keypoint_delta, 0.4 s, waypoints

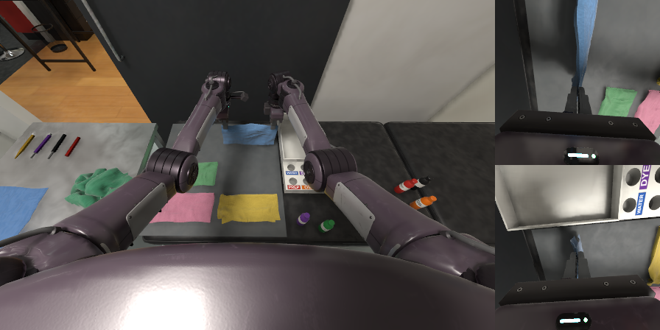R 112 576 553, 0 100 0, -1 0 -100, 2. L -97 577 555, 0 100 0, -1 0 -100, 2. Base. Camera 725, 0 85 52, 100 0 0

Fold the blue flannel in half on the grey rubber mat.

R500494501500501495500501504 L500495500501499505500499496 B500500500
